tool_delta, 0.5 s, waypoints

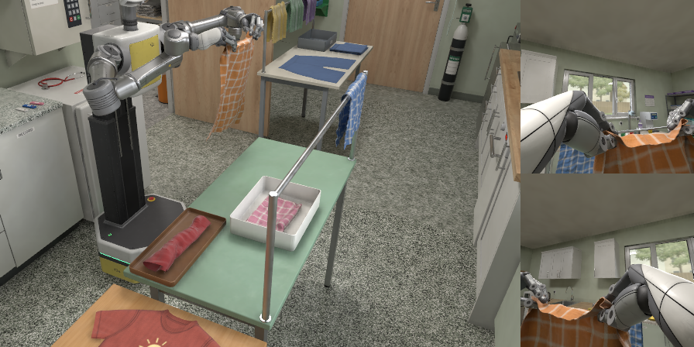R -92 474 1775, 67 51 54, 71 -64 -28, 0, tips 17 43 135, 26 55 136, 5 52 136, -12 51 132. L -18 474 1944, 7 51 -86, -70 64 32, 0, tips 17 -43 135, 26 -54 136, 6 -52 136, -11 -51 132. Base. Camera 1847, 2 51 86, 100 -4 0

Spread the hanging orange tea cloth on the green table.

R497500497499501500501t504529487i495482492m501490495r500500500 L503500503500500501500t503470486i494517492m499509495r500499500 B498516500
